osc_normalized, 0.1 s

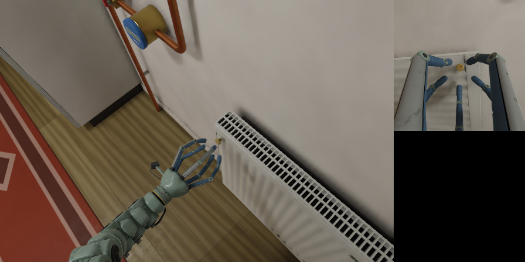R 704 310 717, 98 -15 -12, -8 -87 49, 61, tips 0 -37 191, 35 -11 192, 22 30 192, -22 30 192, -35 -11 192. Camera 438 48 1554, 32 36 -88, 57 -81 -12

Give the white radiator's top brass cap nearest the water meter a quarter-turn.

[0.036, -0.007, 0.000, 0.000, 0.000, 0.000, 0.35, 0.000, 0.007, 0.000, -0.018, 0.009, -0.003, -0.010, -0.011, -0.003, 0.010, -0.011, -0.003, 0.018, 0.009, -0.003]
